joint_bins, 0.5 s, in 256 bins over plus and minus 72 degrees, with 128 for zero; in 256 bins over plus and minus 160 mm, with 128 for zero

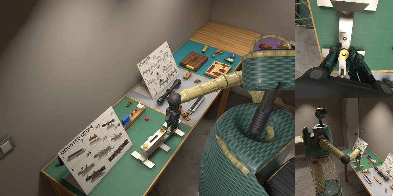R joints 73 50 84 116 71 78 160, 615 -170 70, 0 0 -100, 100 -1 0, 23. Torso joints 837. Base. Camera -196 679 1347, 59 -46 -66, -61 -79 1

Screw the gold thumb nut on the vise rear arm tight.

129 128 127 128 128 127 123 80 128 128 128 128
